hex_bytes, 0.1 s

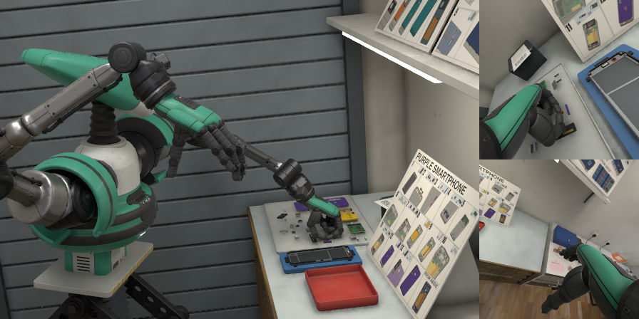R -88 350 1200, 0 100 0, 97 0 -25, 96, tips 15 -12 123, 21 106 124, 4 106 125, -13 107 122, -28 104 102. L 167 799 1955, -7 100 -2, -99 -7 -12, 0, tips 18 -38 106, 19 -52 108, 6 -43 72, -10 -41 65, -22 -39 59. Base. Camera 1650, -2 27 96, 100 9 0

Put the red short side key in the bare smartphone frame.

8008008008008008000008008008008008008008008008008008008008008008008018007E8800800800FFF8008008008008008008017FF7F08008008007FF7F3803800800800
